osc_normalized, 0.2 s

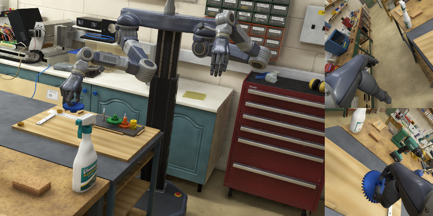R 566 -310 135, 1 0 -100, 98 -17 1, 5, tips 18 32 107, 18 60 108, 7 44 64, -10 41 57, -22 41 52. L 448 277 360, 0 0 -100, -100 0 0, 96, tips 15 12 123, 21 -106 124, 4 -106 125, -13 -107 122, -28 -104 102. Base. Camera 2034 261 724, -93 -11 -34, -16 98 11

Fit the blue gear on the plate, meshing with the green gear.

[-0.232, 0.181, 0.024, -0.009, -0.017, 0.013, 1.00, 0.000, 0.000, 0.000, 0.000, 0.000, 0.000, 0.000, 0.000, 0.000, -0.006, 0.004, -0.003, 0.000, 0.000, 0.000, 0.000, 0.000, 0.000, 0.000, 0.000, 0.000, -1.00, 0.000, 0.000, 0.000, 0.000, 0.000, 0.000, 0.000, 0.000, 0.000, 0.000, 0.000, 0.000, 0.000, 0.000, 0.000, 0.000, 0.000, 0.000]
